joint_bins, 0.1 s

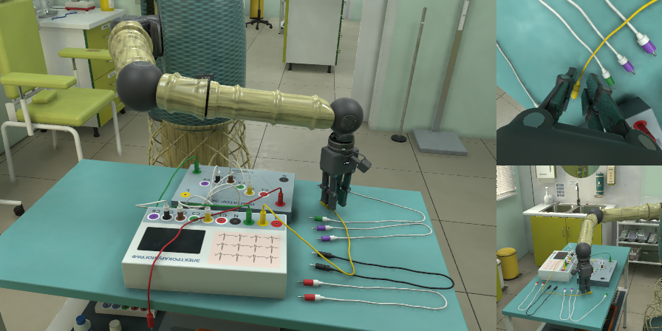R joints 90 3 83 81 91 83 63, 728 245 44, 0 0 -100, 26 -97 0, 21. Torso joints 587. Camera 1601 -224 664, -85 23 -48, 25 97 2

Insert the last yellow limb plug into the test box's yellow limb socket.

127 128 127 128 127 127 128 47 128
